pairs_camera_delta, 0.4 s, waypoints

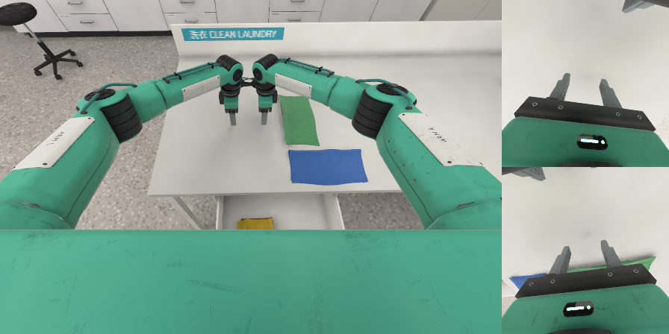R 51 -210 849, 0 50 87, -1 -87 50, 60. L -70 -206 848, 0 50 86, 1 86 -50, 59. Base. Head 0 60. Camera 1492, 0 -49 -87

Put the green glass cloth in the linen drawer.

R: position x=-2 y=-12 z=+12 rotation rx=+0.6 ry=+0.1 rz=-0.1 | L: position x=-2 y=-12 z=+12 rotation rx=+0.4 ry=-0.4 rz=+0.2 | base forward=+0 left=+0 turn_left=+0.0 | head pan=+0.0 tilt=-0.1
